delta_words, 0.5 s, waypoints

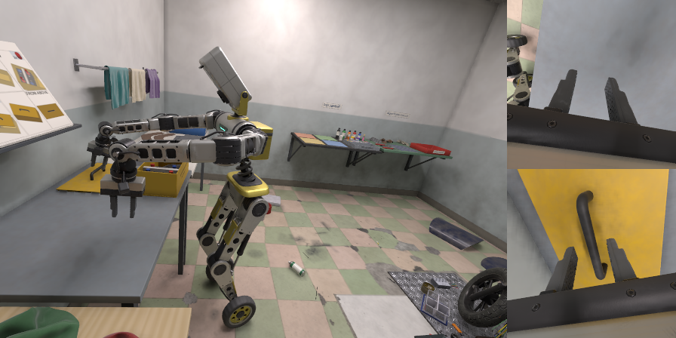R -749 514 1136, -26 97 -2, 96 26 9, 40. L -355 438 634, -7 100 0, -97 -7 -23, 39. Base. Camera 1400, 5 35 94, 99 -13 0

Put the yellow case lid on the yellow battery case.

R left 6 down 23 tipaway 0 B500500500
